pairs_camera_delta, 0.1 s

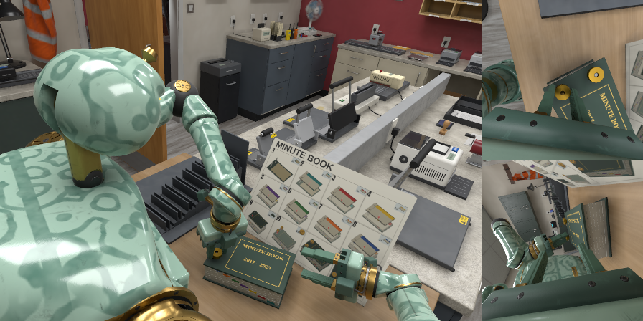R 156 244 785, -89 -16 44, 7 89 45, 60. L -61 230 845, -18 74 65, 88 -18 45, 28. Base. Camera 715, 8 -86 -51

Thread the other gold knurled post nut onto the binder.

R: position x=+0 y=+0 z=+0 | L: position x=+0 y=+1 z=+0 rotation rx=-0.1 ry=-0.1 rz=+0.1 grip=+10 | base forward=+0 left=+0 turn_left=+0.0
